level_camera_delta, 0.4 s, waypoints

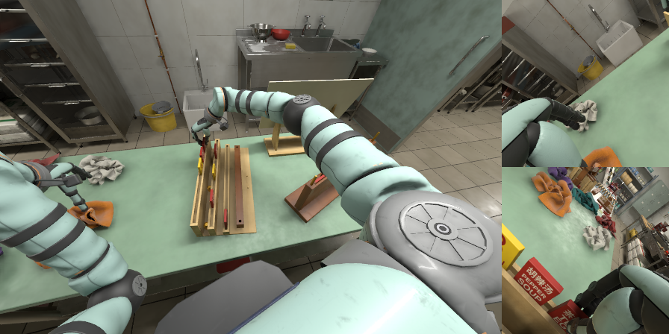R -174 466 511, 0 100 1, -100 0 -8, 5, tips 12 29 105, 21 46 106, 5 46 106. L -389 366 215, 0 100 0, 48 0 -88, 81, tips 13 10 103, 18 -89 104, 3 -90 105. Base. Head -29 46. Camera 605, 3 77 64, 100 -4 0

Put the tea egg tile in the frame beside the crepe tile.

R503465499500498500495t502515495i498496498m500494497 L500500500 B500500500
